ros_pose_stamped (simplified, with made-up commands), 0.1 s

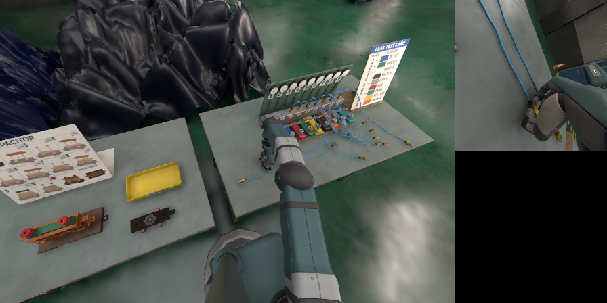R 264 507 796, -38 3 -92, 11 -99 -7, 1, tips 18 37 104, 18 62 103, 7 44 67. Base. Head 70 60. Camera -38 233 1566, 17 47 -86, 94 -34 0
pose: {position: {x: 0.2641, y: 0.5068, z: 0.7958}, orientation: {x: -0.979, y: -0.061, z: 0.195, w: 0.026}}
gripper: {position: 0.0007}
thumb: {thumb_x: 0.0182, thumb_y: 0.0373, thumb_z: 0.1041}
index: {index_x: 0.0184, index_y: 0.0624, index_z: 0.1030}
middle: {middle_x: 0.0065, middle_y: 0.0436, middle_z: 0.0674}
base: {forward: 0.0000, left: 0.0000, turn_left: 0.000}
head: {pan: 1.226, tilt: 1.046}

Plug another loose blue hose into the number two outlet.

pose: {position: {x: 0.2677, y: 0.5057, z: 0.7956}, orientation: {x: -0.977, y: -0.063, z: 0.199, w: 0.029}}
gripper: {position: 0.0000}
thumb: {thumb_x: 0.0200, thumb_y: 0.0520, thumb_z: 0.0956}
index: {index_x: 0.0205, index_y: 0.0475, index_z: 0.0993}
middle: {middle_x: 0.0065, middle_y: 0.0436, middle_z: 0.0644}
base: {forward: 0.0001, left: 0.0000, turn_left: 0.000}
